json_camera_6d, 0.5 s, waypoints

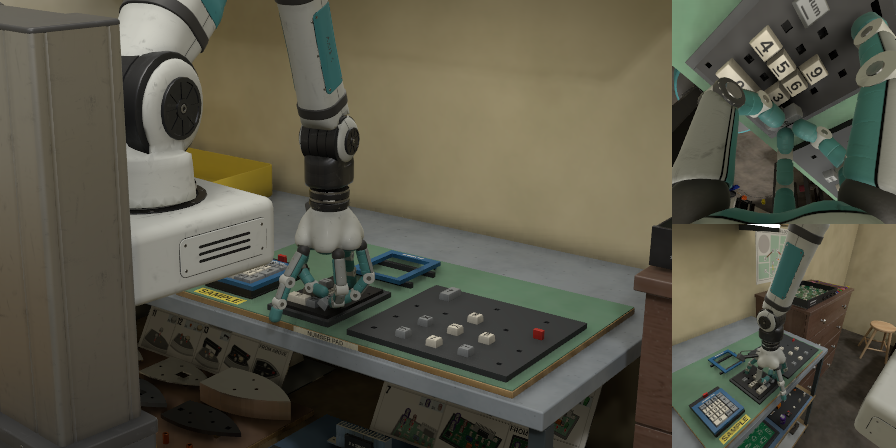R -9 117 1688, 0 96 30, 78 18 -59, 16, tips 0 -13 128, 90 -29 144, 9 15 135, -9 15 135, -91 -29 145. Base. Camera 640, 0 -96 -29
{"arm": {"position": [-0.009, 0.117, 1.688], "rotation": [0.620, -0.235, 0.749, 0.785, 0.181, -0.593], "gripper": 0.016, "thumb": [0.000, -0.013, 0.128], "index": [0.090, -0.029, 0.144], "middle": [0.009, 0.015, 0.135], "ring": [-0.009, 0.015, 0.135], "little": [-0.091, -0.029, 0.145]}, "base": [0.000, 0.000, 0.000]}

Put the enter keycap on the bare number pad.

{"arm": {"position": [-0.009, 0.110, 1.686], "rotation": [0.620, -0.230, 0.750, 0.785, 0.179, -0.594], "gripper": 0.019, "thumb": [0.000, -0.014, 0.128], "index": [0.094, -0.030, 0.142], "middle": [0.009, 0.016, 0.135], "ring": [-0.010, 0.016, 0.135], "little": [-0.095, -0.031, 0.143]}, "base": [0.000, 0.000, 0.000]}
